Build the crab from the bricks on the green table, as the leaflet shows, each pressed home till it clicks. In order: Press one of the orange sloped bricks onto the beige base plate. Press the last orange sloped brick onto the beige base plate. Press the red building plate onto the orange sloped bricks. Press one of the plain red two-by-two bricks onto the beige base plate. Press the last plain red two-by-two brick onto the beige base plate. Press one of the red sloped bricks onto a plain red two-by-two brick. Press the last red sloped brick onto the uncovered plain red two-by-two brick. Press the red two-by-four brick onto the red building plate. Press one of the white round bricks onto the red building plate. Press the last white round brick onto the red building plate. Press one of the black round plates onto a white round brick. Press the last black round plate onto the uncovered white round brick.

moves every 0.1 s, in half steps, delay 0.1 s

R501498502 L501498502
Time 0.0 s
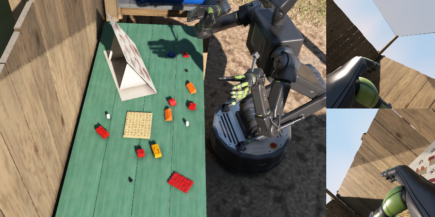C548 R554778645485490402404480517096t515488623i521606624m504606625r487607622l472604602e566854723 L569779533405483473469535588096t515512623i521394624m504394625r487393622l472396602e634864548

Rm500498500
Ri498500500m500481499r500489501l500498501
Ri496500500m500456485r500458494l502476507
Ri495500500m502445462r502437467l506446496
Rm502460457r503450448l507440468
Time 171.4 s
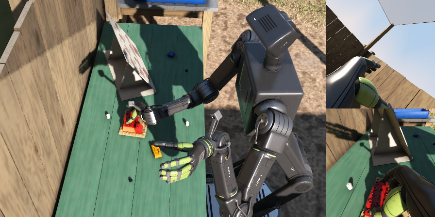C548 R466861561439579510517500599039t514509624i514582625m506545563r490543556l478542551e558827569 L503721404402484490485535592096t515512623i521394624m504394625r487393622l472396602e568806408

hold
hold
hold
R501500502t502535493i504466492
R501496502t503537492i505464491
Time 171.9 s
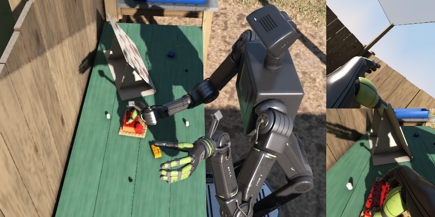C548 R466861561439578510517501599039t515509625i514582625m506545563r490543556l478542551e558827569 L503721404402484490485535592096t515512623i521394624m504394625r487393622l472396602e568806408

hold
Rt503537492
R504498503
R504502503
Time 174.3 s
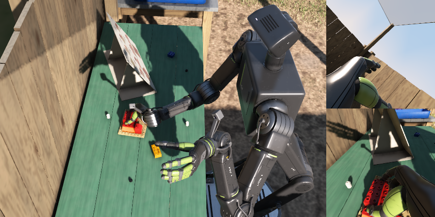C548 R467864562438578510517501599038t521510625i520582626m506545563r490543556l478542551e559827568 L503720404402483490484535592096t515512623i521394624m504394625r487393622l472396602e568806408

R504534505487502495500
hold
hold
hold
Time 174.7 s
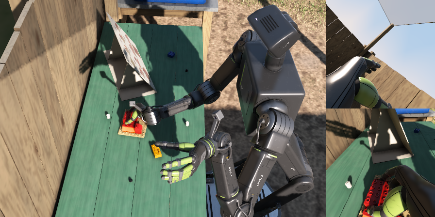C548 R466864562438578508518504598039t520509625i521581625m506545563r490543556l478542551e559827568 L504720404402483490484535592096t515512623i521394624m504394625r487393622l472396602e568806408

R504520503497498495500
R501510502502498495500t499529495i499472494
R501502502503498496500t499510499i499490499
R501498502502500499500t500499500i501501500
R501498502502500499500t500497500i502503500
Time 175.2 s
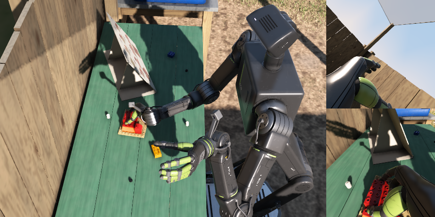C548 R466864562439578510517501598040t520508624i520582625m506545563r490543556l478542551e559827568 L502721405402484490485535592096t515512623i521394624m504394625r487393622l472396602e568806408

R501496502t500496500i502505500
R503486501t497493500i498509500m500499505r500498503l500499504
R503474501t494507500i493494500m500498512r500497510l501497509
R499460503498498501500t495513500i494487500e492496511
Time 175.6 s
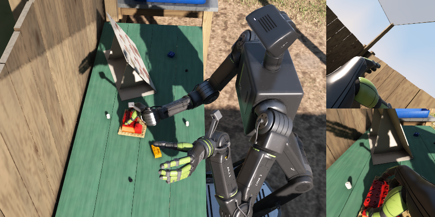C548 R467862562439579510517500598049t519502624i520589626m506544566r490542558l478541553e558827568 L502721404402484490485535592096t515512623i521394624m504394625r487393622l472396602e568806408

R493450503499494503500t498512500i497488500
R479458508502484504500t500510500i500489500
R466476512502474504500t500509500i500494500
R454492516500468504500t500508500i500495500
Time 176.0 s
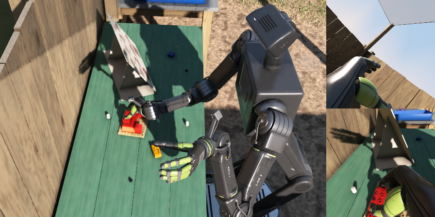C548 R463854563437578505509500600026t515517625i515573626m506543574r490540566l479539559e557826573 L503721404402484490485535592096t515512623i521394624m504394625r487393622l472396602e568806408

R451504517499464507500t501510498i501486497m500500499r500500499l500501499
R451512517499464507500t500503500i500498500m500501500r500500501l500501500
R453518518499464507500t501508498i501492498m500500499r500500499l500500499
R461520517499470507500t499498501i499506501m500500501r500500501l500500501
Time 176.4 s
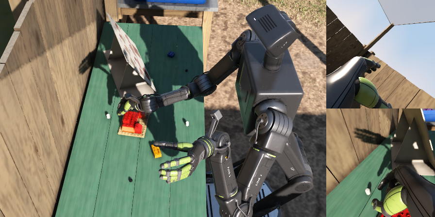C548 R452855565435575489483500599013t516526624i516565625m506544574r490540566l479539559e556825582 L503721405402484490485535592096t515512623i521394624m504394625r487393622l472396602e568806408

R472522511498474505500
R485520505497480504500e499494525
R494518505499488503500t500498500
hold
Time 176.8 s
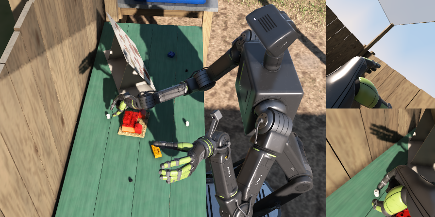C548 R446860566435573477466500594016t515525625i515569625m506543575r490540566l478539560e556824587 L502721404402484490485535592096t515512623i521394624m504394625r487393622l472396602e568806408

R502502504498498501500
hold
R504498503500500500500
R503498501
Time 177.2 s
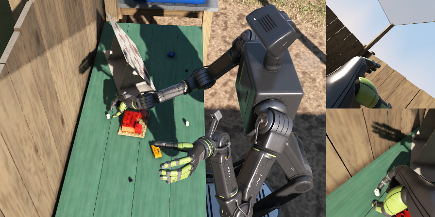C548 R446860567435572475465500594017t515524624i515569625m506543575r490540566l478539560e556824587 L503721404402484490485535592096t515512623i521394624m504394625r487393622l472396602e568806408

R499502503
R489512510
R479524517
R476530519
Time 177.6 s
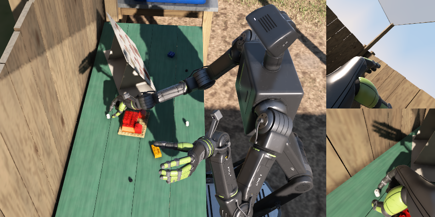C548 R444864568435572476465500594017t515524624i515569625m506543575r490540566l478539560e554823586 L503721404402484490485535592096t515512623i521394624m504394625r487393622l472396602e568806408

R477528518t500501500
R490524512t500505499i500496499m500500499r500500499l500500499
R498518505t500502500i500498500l501500500
R503514501t500504499i500496499l501500499
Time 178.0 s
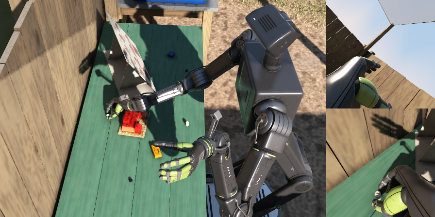C548 R440869570435572476465500594013t515527624i515567625m507543574r490540566l479539559e552821584 L502721404402484490485535592096t515512623i521394624m504394625r487393622l472396602e568806408

R503510501t501509498i501492498m500500497r500500497l500500498
Rt500501500i500499500m499500500r499500500l500499500
Rt500504499i500496499m500500499r500500499l500500499
Rt499495502i499505502m500500502r500500502l500500501
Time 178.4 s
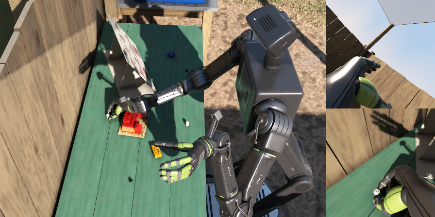C548 R440871570435572476465500594007t515531623i515563624m506543573r490540565l479539558e552821583 L503721404402484490485535592096t515512623i521394624m504394625r487393622l472396602e568806408

Rt500501501i500499501
hold
Rt500505500i500495500
Rt500504500i500495500
Rt499504500i500495500
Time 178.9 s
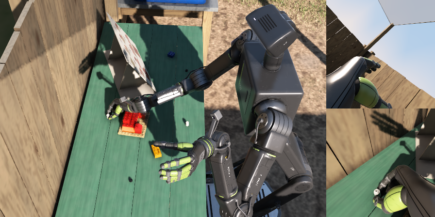C548 R440871570435572476465500594004t515533624i515561626m506543574r490540566l478539559e552821583 L503721404402484490485535592096t515512623i521394624m504394625r487393622l472396602e568806408

Rt500502499i500497499
Rt501507497i502492497m500500498r500500498l501500499
Rt501513495i502488495m500500497r500500497l501500497
Rt501514495i502488495m500500497r500500497
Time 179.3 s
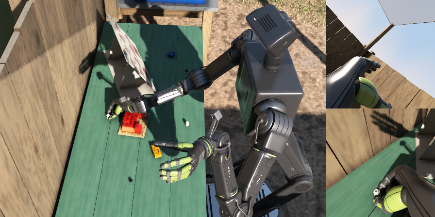C548 R441871570435572476465500594003t515534624i516559625m506544572r490540564l479539558e552821583 L502721404402484490485535592096t515512623i521394624m504394625r487393622l472396602e568806408

Rm500500497r500500497l501500497
Ri502488496m500500497r500500497
Rt502513496m500500497r500500497l500500498
Rm500500497r500500497l500500498
R501492502
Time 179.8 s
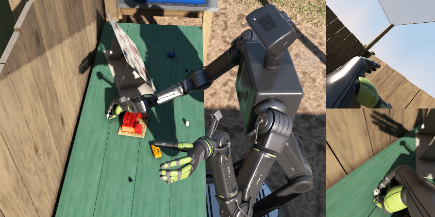C548 R441871570435572476465500594002t515535623i516559625m507544568r490540560l479539555e552821583 L503721404402484490485535592096t515512623i521394624m504394625r487393622l472396602e568806408

R501484502m500500497r500501497l500501498
R502470504
R504456503m500500497
R512442501500502500500r499501499l500501499e506500522
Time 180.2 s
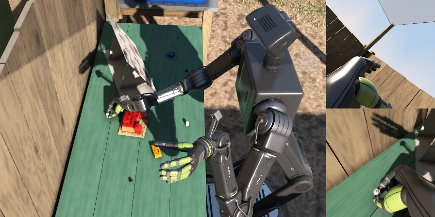C548 R440867570435572476465500594002t515535624i516560625m507544565r490541557l479540552e552822585 L502721404402484490485535592096t515512623i521394624m504394625r487393622l472396602e568806408

R530432497500506500500e516504523
R556436491500510500500m500501499r500501499l500501499e532516520
R581448488500512500500e550526516
R600466487500514500500e561530511
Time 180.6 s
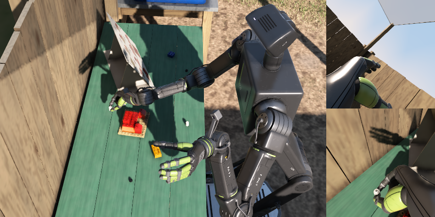C548 R449854569434572479470500595002t515535624i516560625m507545563r490542556l478541551e559825590 L502721404402484490485535592096t515512623i521394624m504394625r487393622l472396602e568807408

R608480485500514500500r500502499e566530508
R600498487500514500500e563528503
R584512490500512500500e555522498
R560520491500508500500
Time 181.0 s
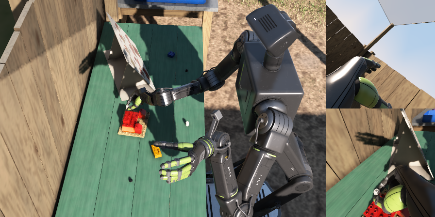C548 R471851567433572486480500598003t515535624i516560625m507545563r490543556l478542551e572831591 L503721404402484490485535592096t515512623i521394624m504394625r487393622l472396602e568806408

R535526494500506500500
R517522498
hold
hold
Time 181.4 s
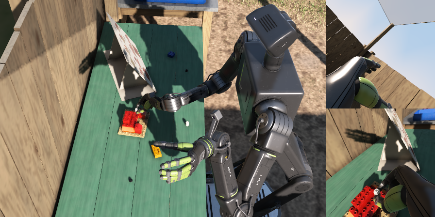C548 R477855566432572488483500599003t515535624i516560625m507545563r490543556l478542551e576832590 L502721404402484490485535592096t515512623i521394624m504394625r487393622l472396602e568806408

hold
R501512502
R500524504
R502526504
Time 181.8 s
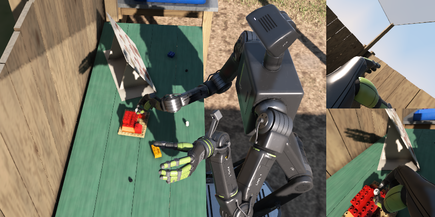C548 R477857566432572488483500599003t515535624i516560625m507545563r490543556l478542551e577832590 L503721404402484490485535592096t515512623i521394624m504394625r487393622l472396602e568806408

R502520504
R501514502
R499508503
R500504504
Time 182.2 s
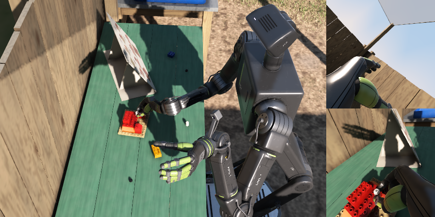C548 R477862566432573488483500599003t515535624i516560625m507545563r490543556l478542551e577832589 L503721404402484490485535592096t515512623i521394624m504394625r487393622l472396602e568806408

R500502504
R502502504
hold
hold
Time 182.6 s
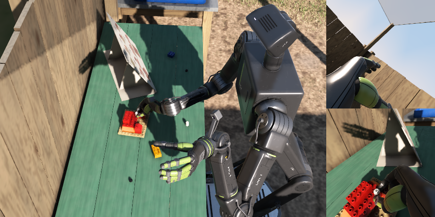C548 R477862566432572488483500599003t516535624i516560625m507545563r490543556l478542551e577832589 L503721404402484490485535592096t515512623i521394624m504394625r487393622l472396602e568806408

R501502502t501515495i503484494
R499502503t501516495
hold
R500502500i502484494
